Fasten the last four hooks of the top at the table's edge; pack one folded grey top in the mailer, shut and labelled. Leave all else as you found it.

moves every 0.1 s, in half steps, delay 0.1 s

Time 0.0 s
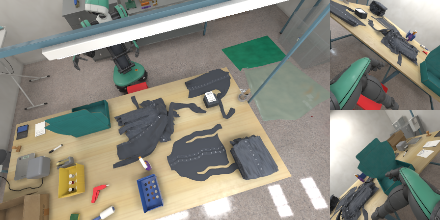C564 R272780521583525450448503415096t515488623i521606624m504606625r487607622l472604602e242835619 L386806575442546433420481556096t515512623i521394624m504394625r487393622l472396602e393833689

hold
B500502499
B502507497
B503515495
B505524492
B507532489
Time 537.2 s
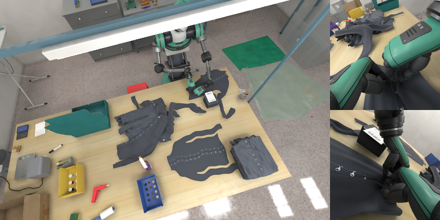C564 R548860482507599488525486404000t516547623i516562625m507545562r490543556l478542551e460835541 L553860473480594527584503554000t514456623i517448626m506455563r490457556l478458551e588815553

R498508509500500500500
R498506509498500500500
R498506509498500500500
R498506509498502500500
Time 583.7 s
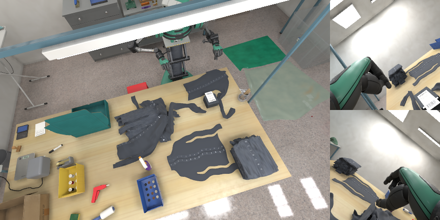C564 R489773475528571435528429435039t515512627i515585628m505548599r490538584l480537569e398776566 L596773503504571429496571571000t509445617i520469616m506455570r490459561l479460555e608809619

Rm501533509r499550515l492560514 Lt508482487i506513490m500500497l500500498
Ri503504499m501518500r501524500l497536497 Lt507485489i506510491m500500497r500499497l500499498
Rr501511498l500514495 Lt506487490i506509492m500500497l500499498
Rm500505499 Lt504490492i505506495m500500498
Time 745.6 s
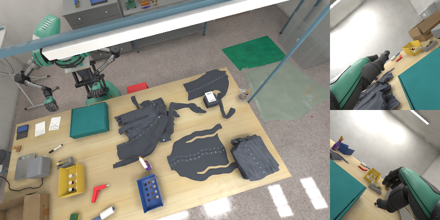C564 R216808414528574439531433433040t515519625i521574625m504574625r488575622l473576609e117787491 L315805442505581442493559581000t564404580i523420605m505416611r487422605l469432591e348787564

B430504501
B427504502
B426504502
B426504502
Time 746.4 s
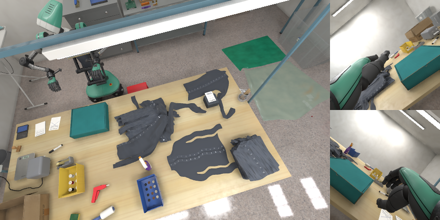C564 R206808467528574439532433433040t515519625i521574625m504574625r488575622l473576609e106787546 L305805495505581441493559580000t564404580i523420605m505416611r487422605l469432591e337787620

B451502501
B459502501
B470502501
B480501500
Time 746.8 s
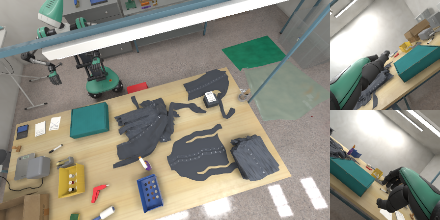C564 R202807487528574439532433433040t515519625i521574625m504574625r488575622l473576609e102787566 L301805516505581441492559580000t564405580i523420605m505416611r487422605l469432591e332787641

B491501500
B498502500
B501505500
B500508500
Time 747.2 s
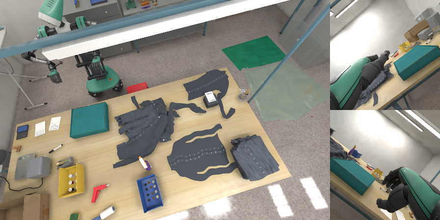C564 R201808492528574439532433433040t515519625i521574625m504574625r488575622l473576609e101787571 L300805521506581441492559580000t564404580i523420605m505416611r487422605l469432591e332787646

B499513500
B499517500
B500521500
B500524500
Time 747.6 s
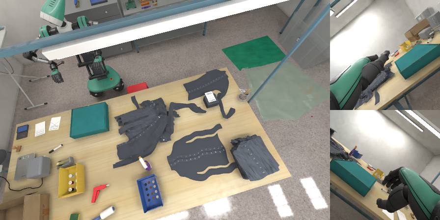C564 R207808493528574439532433433040t515519625i521574625m504574625r488575622l473576609e106787572 L305805522506581441492559580000t564404580i523420605m505416611r487422605l469432591e336787647

B500528500
B500532500
B500536500
B500539500
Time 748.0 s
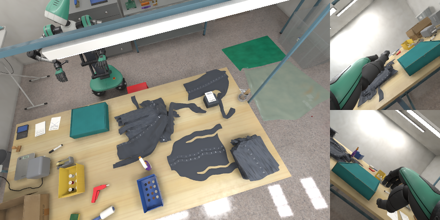C564 R216808495528574439532433433040t515519625i521574625m504574625r488575622l473576609e116787575 L315805525506581442492559581000t564404580i523420605m505416611r487422605l469432591e346787650

B500542500
B500545500
B500548500
B500551500
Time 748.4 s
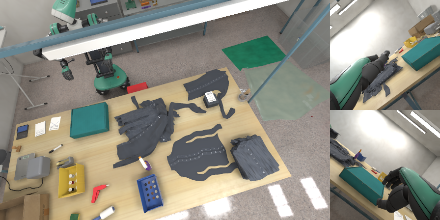C564 R234808501528574439532433433040t515519625i521574625m504574625r488575622l473576609e132787579 L333805530506581441492559581000t564404580i523420605m505416611r487422605l469432591e362787655

B500554501
B500557500
B500560500
B500562500
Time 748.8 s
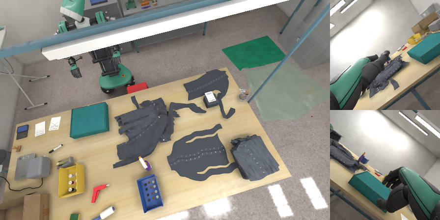C564 R255808507528574439532433433040t515519625i521574625m504574625r488575622l473576609e152787585 L354805536506581441492559580000t564404580i523420605m505416611r487422605l469432591e383787660

B500564501
B500565500
B500567500
B500568500
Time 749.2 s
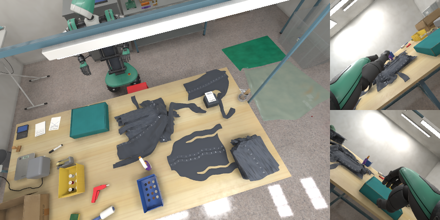C564 R280808514528574439532433433040t515519625i521574625m504574625r488575622l473576609e177787592 L379805543506581441492559580000t564404580i523420605m505416611r487422605l469432591e407787667

B500570500
B500571500
B500572500
B500572500
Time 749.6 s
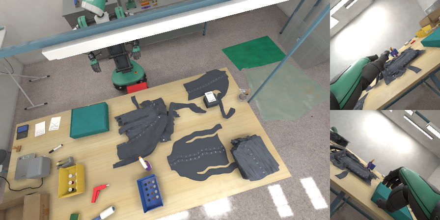C564 R307808521528574439532433433040t515519625i521574625m504574625r488575622l473576609e204787599 L406805550506581441492559580000t564405580i523420605m505416611r487422605l469432591e434787675

B500572500
B500573500
B500573500
B500573500
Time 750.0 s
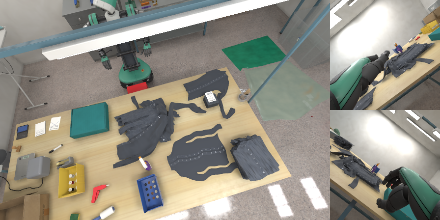C564 R332808528528574439532433433040t515519625i521574625m504574625r488575622l473576609e231787607 L430805557506581441492559580000t564404580i523420605m505416611r487422605l469432591e461787683

B500571500
B500571500
B500570500
B500569500
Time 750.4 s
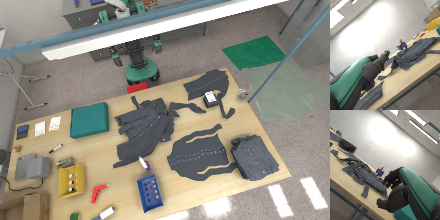C564 R363808537528574439532433433040t515519625i521574625m504574625r488575622l473576609e259787615 L461805566506581441492559580000t564405580i523420605m505416611r487422605l469432591e489787690

B500568500
B500566500
B500564501
B500562501
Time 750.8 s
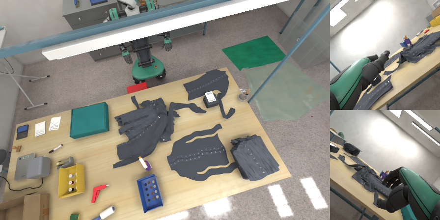C564 R389808544528574439532433433040t515519625i521574625m504574625r488575622l473576609e285787622 L487805573505581441492559580000t564404580i523420605m505416611r487422605l469432591e515787698

B500561500
B500558499
B500555500
B500552501
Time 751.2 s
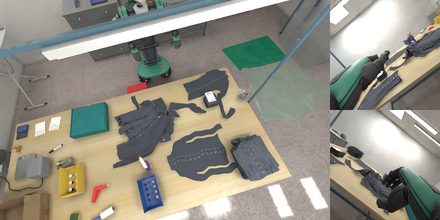C564 R409808550528574439532433433040t515519625i521574625m504574625r488575622l473576609e309787629 L508805579505581441492559580000t564405580i523420605m505416611r487422605l469432591e539787704

B500550500
B500547500
B500544500
B500540500
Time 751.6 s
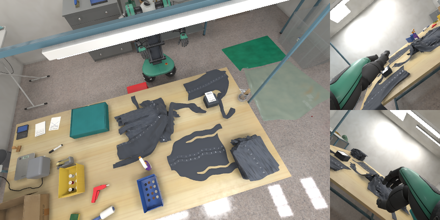C564 R431808556528574439532433433040t515519625i521574625m504574625r488575622l473576609e328787634 L529805585506581441492559580000t564405580i523420605m505416611r487422605l469432591e558787710

B500537500
B500533500
B500530500
B500526500
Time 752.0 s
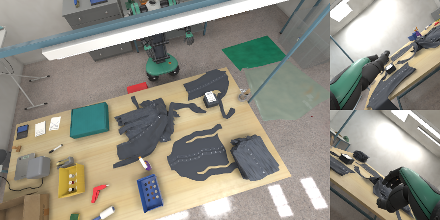C564 R445808560528574439532433433040t515519625i521574625m504574625r488575622l473576609e343787638 L543805589506581441492559580000t564404580i523420605m505416611r487422605l469432591e573787714

B500522500
B500518500
B500514500
B500511500
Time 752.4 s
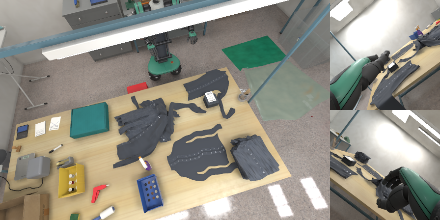C564 R453808562528574439532433433040t515519625i521574625m504574625r488575622l473576609e352787641 L552805591505581441492559580000t564404580i523420605m505416611r487422605l469432591e582787716

B500507500
hold
B502502500
B507503500
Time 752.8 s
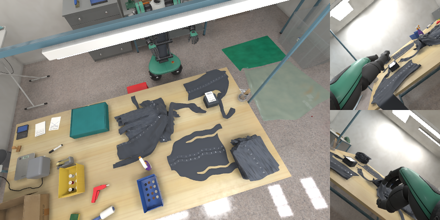C564 R456808563528574439532433433040t515519625i521574625m504574625r488575622l473576609e355787641 L554805592505581441492559580000t564404580i523420605m505416611r487422605l469432591e585787717

B512507500
B517510500
B521514500
B525516500
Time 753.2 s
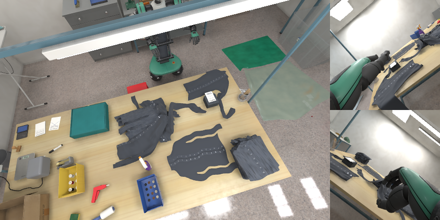C564 R459808559529574439532433433040t515519625i521574625m504574625r488575622l473576609e358787638 L558805588506581441492559580000t564405580i523420605m505416611r487422605l469432591e588787714

B528518500
B532520499
B536522499
B539524500
